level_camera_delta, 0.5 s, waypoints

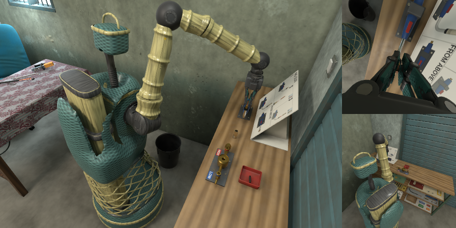R 431 679 961, 0 100 2, 94 1 -35, 9. Base. Camera 856, 0 63 78, 100 0 0

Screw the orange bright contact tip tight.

R510502486499636502491 B500500500
